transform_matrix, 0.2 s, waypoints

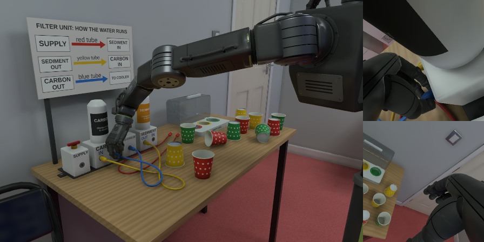R 379 -378 573, 0 0 -100, 100 0 0, 81, tips 13 -10 103, 18 89 104, 3 90 105, -11 90 102, -24 88 86. L 552 473 44, 8 -16 -98, 46 -87 18, 8, tips 11 -27 104, 22 -48 106, 3 -48 105, -9 -36 47, -18 -35 43. Base. Camera -306 743 418, 81 -52 -27, -54 -84 1
right matrix: 0.000 1.000 -0.001 0.379 1.000 0.000 0.001 -0.378 0.001 -0.001 -1.000 0.573; gripper: 0.081; thumb: 0.013 -0.010 0.103; index: 0.018 0.089 0.104; middle: 0.003 0.090 0.105; ring: -0.011 0.090 0.102; little: -0.024 0.088 0.086
left matrix: 0.886 0.456 0.083 0.552 0.464 -0.872 -0.156 0.473 0.001 0.177 -0.984 0.044; gripper: 0.008; thumb: 0.011 -0.027 0.104; index: 0.022 -0.048 0.106; middle: 0.003 -0.048 0.105; ring: -0.009 -0.036 0.047; little: -0.018 -0.035 0.043
base: 0.000 0.000 0.000

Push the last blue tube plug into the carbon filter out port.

right matrix: 0.000 1.000 -0.001 0.380 1.000 0.000 0.002 -0.377 0.002 -0.001 -1.000 0.573
left matrix: 0.886 0.455 0.089 0.559 0.464 -0.873 -0.150 0.474 0.009 0.174 -0.985 0.045; gripper: 0.000; thumb: 0.015 -0.051 0.095; index: 0.018 -0.034 0.101; middle: 0.004 -0.036 0.099; ring: -0.008 -0.035 0.048
